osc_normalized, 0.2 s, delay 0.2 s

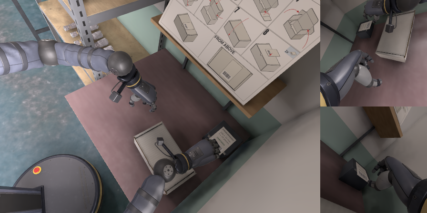R 789 -105 893, 73 -9 -68, 68 22 70, 14, tips 15 26 124, 15 68 125, 6 44 74, -10 40 66, -22 39 60. L 583 130 914, -12 3 -99, -85 52 12, 41, tips 15 -8 124, 15 -85 125, 6 -44 74, -10 -40 66, -22 -39 59. Base. Camera 470 -164 1528, 26 40 -88, 93 -34 13

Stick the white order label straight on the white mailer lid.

[0.047, 0.003, -0.107, 0.000, 0.000, 0.000, 0.70, 0.000, 0.000, 0.000, 0.000, 0.000, 0.000, 0.000, 0.000, 0.000, 0.000, 0.000, 0.000, 0.000, 0.000, 0.000, 0.000, 0.000, 0.000, 0.000, 0.000, 0.000, 0.12, 0.000, 0.000, 0.000, 0.000, 0.000, 0.000, 0.000, 0.000, 0.000, 0.000, 0.000, 0.000, 0.000, 0.000, 0.000, 0.000, 0.000, 0.000]
